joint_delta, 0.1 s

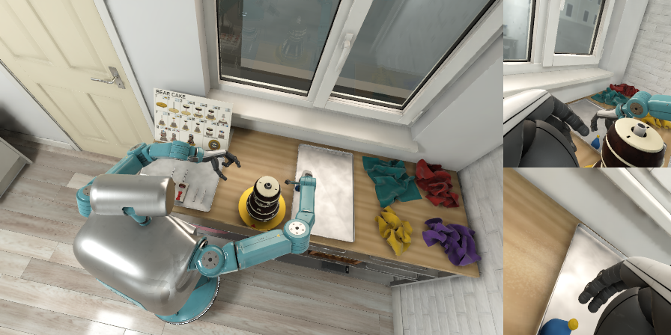R joints 104 53 -118 67 90 -34 20, 648 -430 70, -1 1 -100, 100 -2 -1, 50, tips 15 15 124, 24 79 125, 6 79 125. L joints 73 12 -52 118 50 -69 89, 431 -134 315, -21 -79 -57, -95 29 -5, 44, tips 15 -7 124, 15 -87 126, 6 -44 74. Torso joints 258. Base. Camera -27 -366 1263, 47 15 -87, 42 -91 7

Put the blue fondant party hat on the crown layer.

R502504497507489507511501t500500500i500499500m500500500 L500500500500500500500501t499501501i500500499m500500500 B500500500
